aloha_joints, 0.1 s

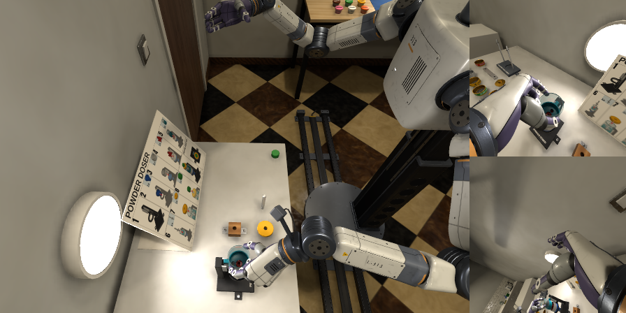R joints 45 28 -14 93 -90 47 -123, 649 -123 1342, 1 100 10, 100 -1 0, 96, tips 15 -12 123, 21 106 124, 4 106 125, -13 107 122, -28 104 102. L joints 6 57 -6 102 27 -53 95, 595 470 1020, 56 -33 -76, -52 -85 -1, 36, tips 15 -9 124, 15 -76 126, 7 -45 63, -10 -42 56, -22 -41 51. Torso joints 812. Camera 583 654 1734, 4 -58 -81, -100 -5 -2
[0.102, 1.003, -0.111, 1.782, 0.463, -0.926, 1.663, 0.38, 0.015, -0.009, 0.124, 0.015, -0.076, 0.126, 0.007, -0.045, 0.063, -0.010, -0.042, 0.056, -0.022, -0.041, 0.051, 0.790, 0.492, -0.240, 1.631, -1.568, 0.824, -2.141, 1.00, 0.015, -0.012, 0.123, 0.021, 0.106, 0.124, 0.004, 0.106, 0.125, -0.013, 0.107, 0.122, -0.028, 0.104, 0.102, 0.812]

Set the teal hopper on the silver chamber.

[0.095, 0.988, -0.116, 1.769, 0.447, -0.911, 1.662, 0.21, 0.016, -0.021, 0.124, 0.016, -0.066, 0.124, 0.007, -0.045, 0.063, -0.011, -0.042, 0.056, -0.021, -0.041, 0.051, 0.790, 0.492, -0.240, 1.631, -1.568, 0.824, -2.141, 1.00, 0.015, -0.012, 0.123, 0.021, 0.106, 0.124, 0.004, 0.106, 0.125, -0.013, 0.107, 0.122, -0.028, 0.104, 0.102, 0.812]
